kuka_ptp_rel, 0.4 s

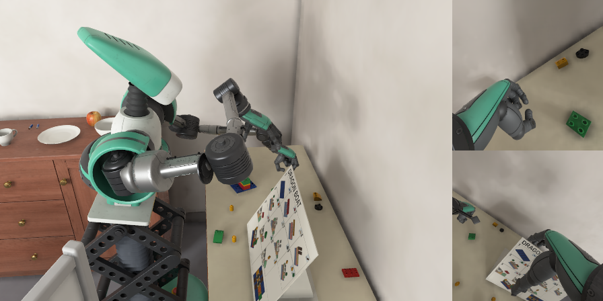R joints 114 21 -83 114 -108 97 -90, 428 41 1073, 0 -1 -100, 100 0 0, 96, tips 15 -12 123, 21 106 124, 4 106 125, -13 107 122, -28 104 102. L joints 31 44 -26 93 31 -64 31, 580 321 774, -2 -1 -100, -99 -14 2, 4, tips 18 -32 106, 18 -60 107, 6 -43 74, -10 -40 66, -21 -39 59. Torso joints 228. Base. Camera 305 -1079 1700, 1 87 -50, 100 -2 -2

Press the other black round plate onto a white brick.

L: PTP_REL {A1 9.85, A2 -11.97, A3 -6.63, A4 -11.38, A5 -3.80, A6 0.99, A7 -4.55}
L: GRIP(4.9)
L: SET_ring({ring_x 1.0, ring_y 0.0, ring_z 0.8})
